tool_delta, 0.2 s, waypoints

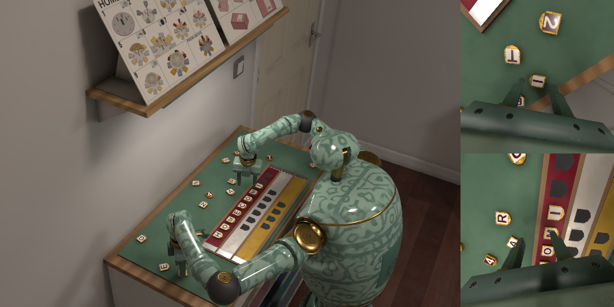R 109 1344 1565, 2 100 6, 98 -1 -18, 51. L -125 1361 1135, 0 100 -1, 15 -1 -99, 51. Base. Camera 1407, 2 61 80, 100 -3 0

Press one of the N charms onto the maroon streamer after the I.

R445419496509513428500 L500500500499499500500 B500500500
